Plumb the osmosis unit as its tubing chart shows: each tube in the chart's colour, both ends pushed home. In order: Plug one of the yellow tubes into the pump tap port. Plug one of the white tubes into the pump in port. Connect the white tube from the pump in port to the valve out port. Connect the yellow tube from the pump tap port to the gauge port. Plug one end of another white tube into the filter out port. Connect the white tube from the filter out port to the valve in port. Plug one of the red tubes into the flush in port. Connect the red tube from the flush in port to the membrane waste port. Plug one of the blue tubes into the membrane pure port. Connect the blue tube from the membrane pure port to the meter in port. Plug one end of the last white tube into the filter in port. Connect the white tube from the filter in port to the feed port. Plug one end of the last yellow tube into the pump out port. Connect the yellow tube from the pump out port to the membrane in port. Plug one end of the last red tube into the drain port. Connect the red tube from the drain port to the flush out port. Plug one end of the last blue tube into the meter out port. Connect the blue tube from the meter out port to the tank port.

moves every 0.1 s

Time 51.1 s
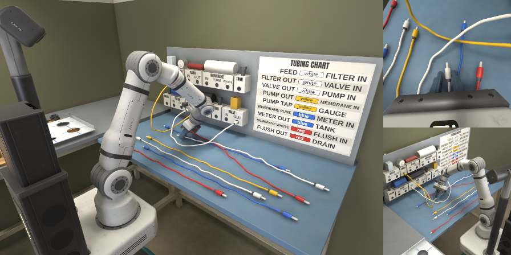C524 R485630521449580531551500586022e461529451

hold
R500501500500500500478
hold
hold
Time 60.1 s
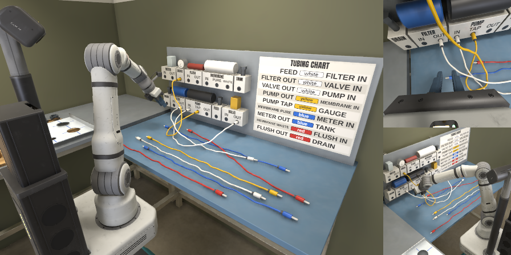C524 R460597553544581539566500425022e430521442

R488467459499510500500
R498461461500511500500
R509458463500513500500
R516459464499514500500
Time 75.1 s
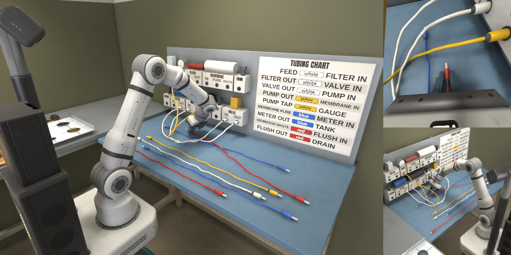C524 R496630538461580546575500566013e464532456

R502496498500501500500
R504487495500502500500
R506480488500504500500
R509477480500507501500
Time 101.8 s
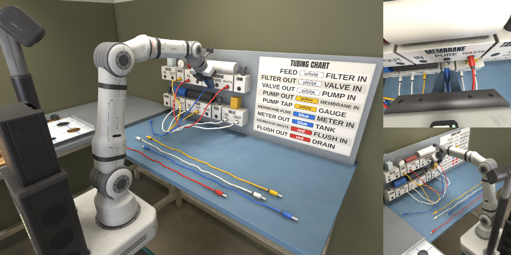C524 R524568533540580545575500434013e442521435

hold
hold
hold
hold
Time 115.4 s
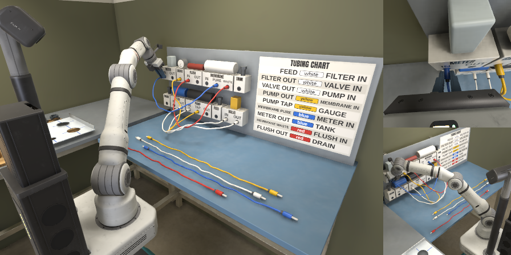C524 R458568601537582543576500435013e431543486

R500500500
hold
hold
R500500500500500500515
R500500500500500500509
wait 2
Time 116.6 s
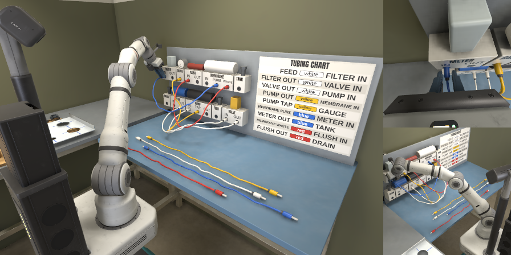C524 R457566599537582544576500435022e431542484

R500490487500494500500
R507494481500490500500
R510499475500487500500
R509506467500483500500
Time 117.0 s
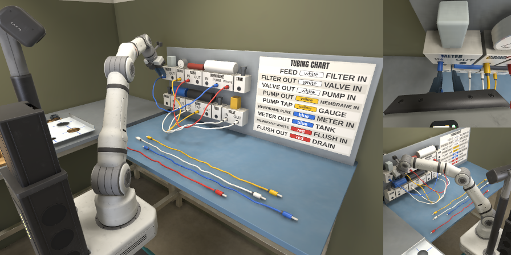C524 R459564591531582549584500447022e433534472

R506512459500480500500
R499516451501479500500
R489518445501478500500
R483520442500478500500
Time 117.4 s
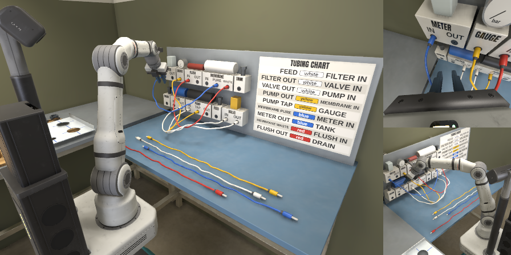C524 R459570574516581556596500471022e433522447

R482520442500478500500
R482521443499477500500
R482522443499477499500
R481526446500477499500
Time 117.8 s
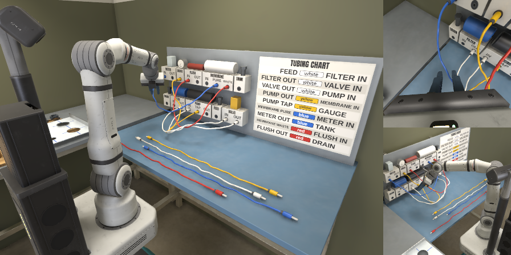C524 R451580546495581559600500509022e430519423

R480531450500477500500
R480537455499477500500
R479542460499477500500
R479545464499478500500
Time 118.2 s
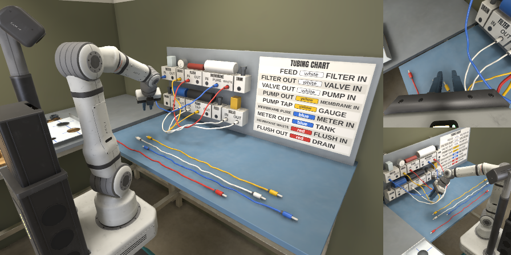C524 R443593528478580555592500538022e426519412

R480547469499478500500
R482545476500480500500
R485541484500483500500
R489533491500486500500
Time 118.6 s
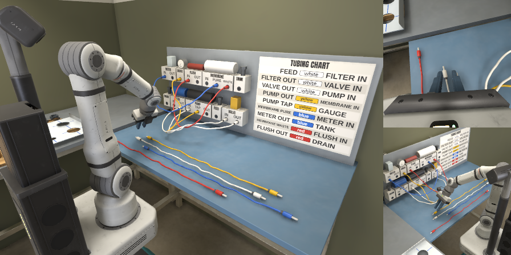C524 R434615516460580545575500566022e427519416

R493525497499490500500
R496516500499494500500
R498508501500497500500
R500503501
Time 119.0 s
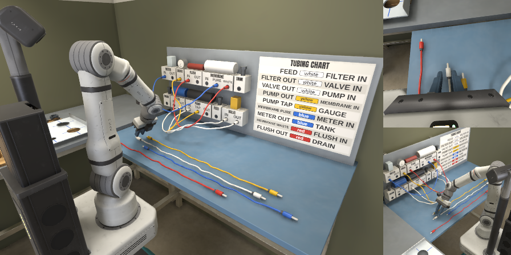C524 R432622515455580540567500574022e430519423

R500501500
hold
hold
hold
R499505503500499500500
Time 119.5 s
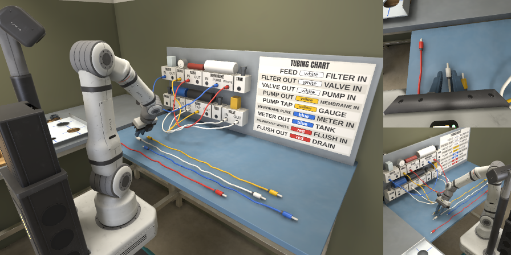C524 R432623515455580541567500574022e430519424

R497510505
R497513505499499500500
R498513502
R500511501
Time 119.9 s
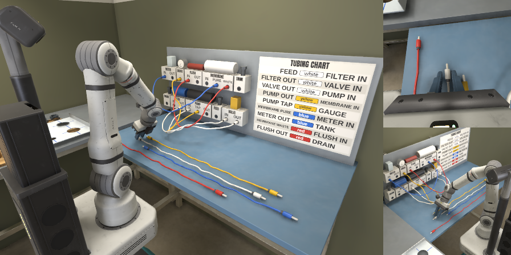C524 R431628517455580539566500575022e432519429

R500508500
R500504500
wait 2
R500500500500500500478
hold
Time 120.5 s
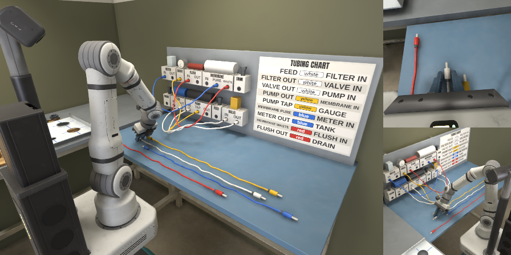C524 R431630517455580539566501575022e433519431

hold
hold
hold
hold
R500499500
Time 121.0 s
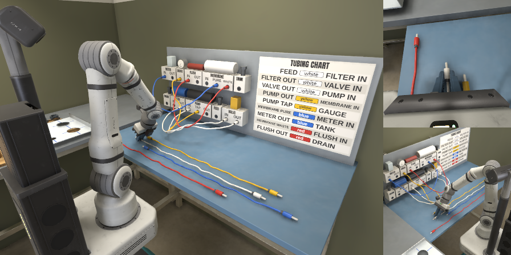C524 R431630517455580539566501575013e433519431

R499496499
R497491498500501500500
R495485498501503500500
R494479500501507500500
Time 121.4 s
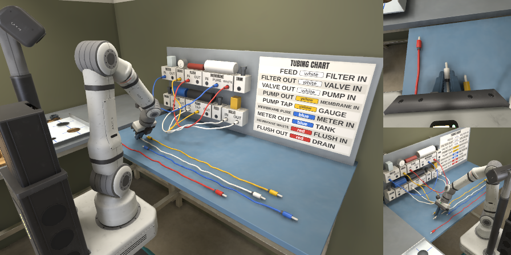C524 R430626516456580541568500574013e431519426

R493473505500510500500
R492470512500514500500
R494471520500519500500
R499474526500522500500
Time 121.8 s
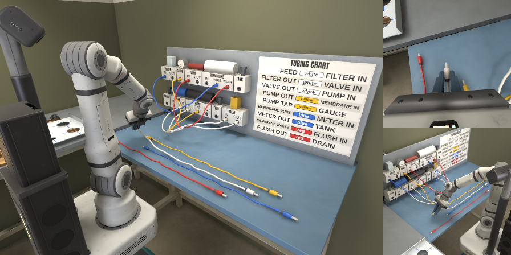C524 R427616520464580547579500561013e428519416

R505480531500524501500
R512486535501525501500
R518492536501525500500
R522496537501525500500
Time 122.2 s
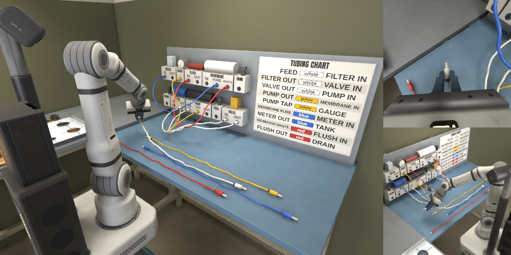C524 R431608535485580558597500525013e429519420

R524498538501526501500
R521500534500525501500
R515501528500523500500
R511501525500523500500
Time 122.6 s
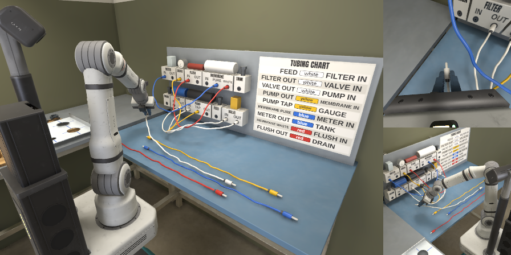C524 R440608550507580559599500488013e430519433

R511502526500523500500
R514503528500521500500
R518503530500519500500
R524503533501517500500
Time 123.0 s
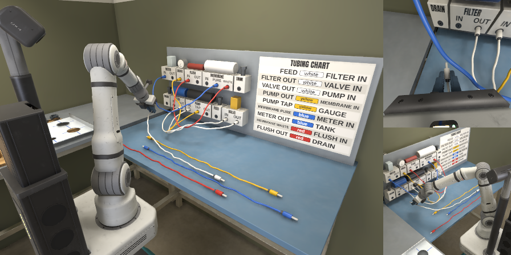C524 R445609561523580555592500461013e429522447

R531503538501516500500
R534503539500514500500
R531503536500511500500
R526502529501508500500
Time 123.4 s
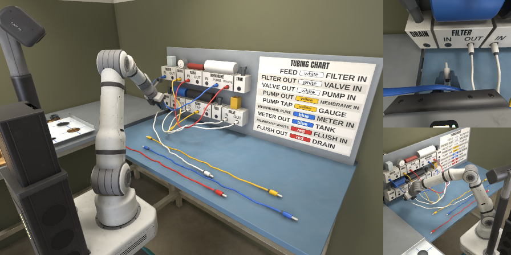C524 R458610577535580548581500442013e432529465

R518501521501506499500
R512501513500504499500
R506501507
R503500503
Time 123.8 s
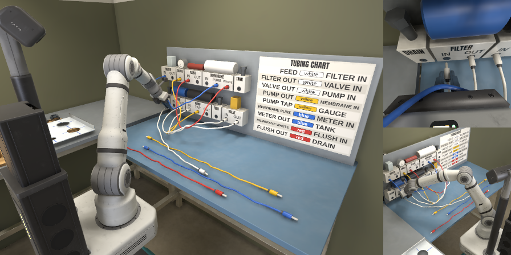C524 R465611585539580546576500435013e433533471

hold
hold
hold
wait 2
R501499501
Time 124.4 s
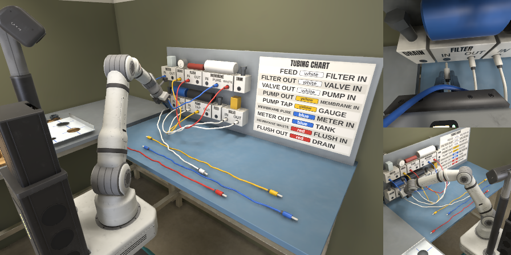C524 R465611586539580546576500435013e433533472

R503499502
R505499502
R505499503
R504499504
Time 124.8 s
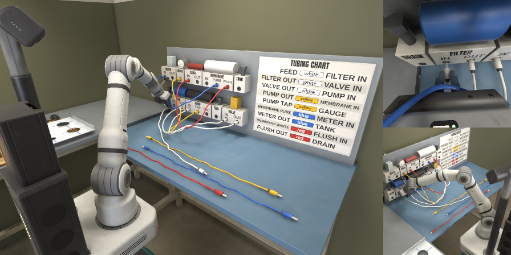C524 R467610587539580546576500435013e434534473

R503500504
R504499504
R504500505
R504500505
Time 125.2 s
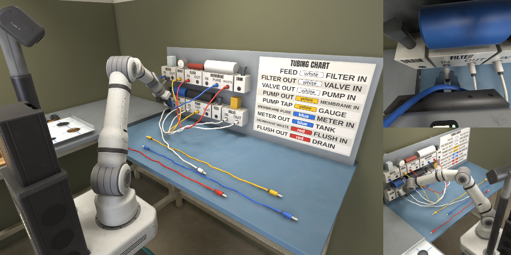C524 R468610589539580546576500435013e435535474

R505500505
R505500506
R505500506
R506500507
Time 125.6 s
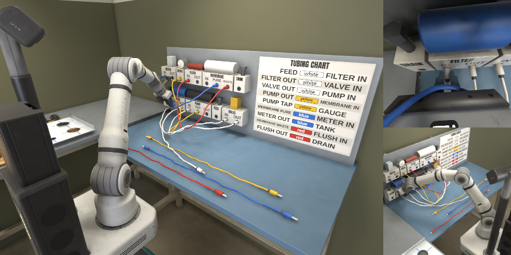C524 R470610590539580545576500435013e435536476

R506500508
R507500508
R501500501500500500500
hold
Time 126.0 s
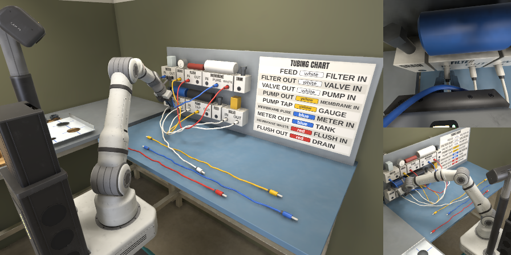C524 R470610590538581545576500435013e436536476

R501500501501500499500
R501500501
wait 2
R500500500
hold
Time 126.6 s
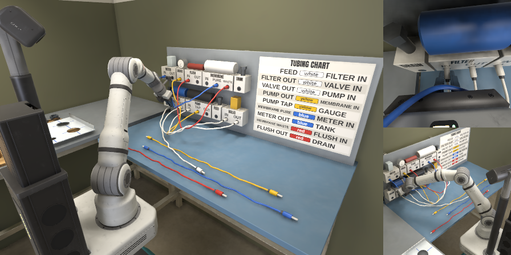C524 R470610590539580546576500435013e435536476

hold
R500500500500500500514
R500500500500500500509
hold
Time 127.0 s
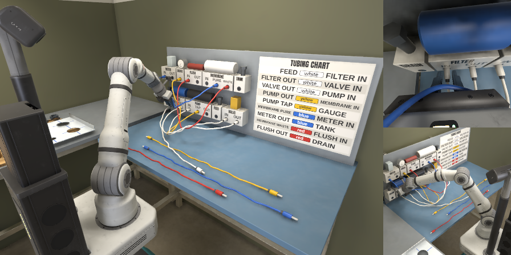C524 R470610590539580546576500435022e435536476

hold
R497496497500501500500
R493491492500502500500
R487486485500502500500
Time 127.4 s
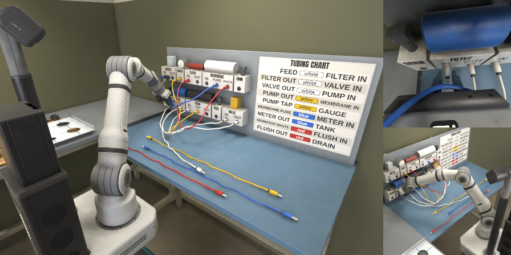C524 R468608588540580545575500434022e435535474

R481485479499503500500
R475484473499505500500
R469485467500507500500
R465487461500508501500
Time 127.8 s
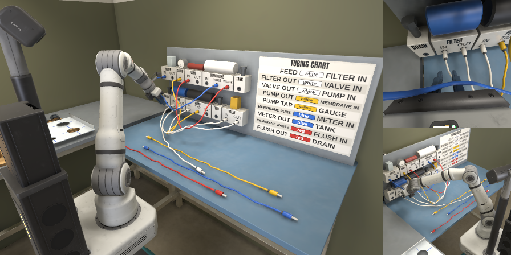C524 R456602575543580542570500428022e430529464

R462490455499509501500
R463495452499511500500
R466502450499513500500
R471511448499514501500
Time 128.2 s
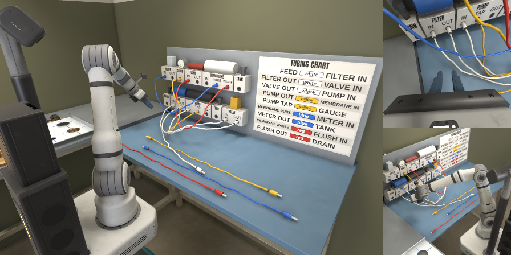C524 R441600554550580534556500417022e425523449

R476518446499516501500
R481522444499517500500
R485524444499518500500
R493522444499519501500
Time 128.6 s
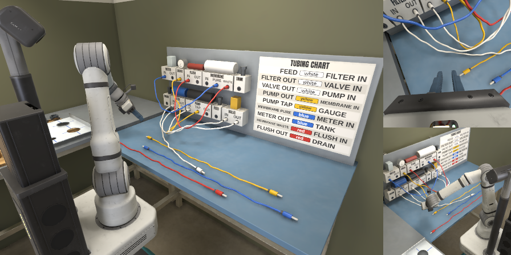C524 R434610530557580521534500406022e423521440

R501518444499519501500
R511513443499519500500
R520509442500519500500
R526506442500519500500
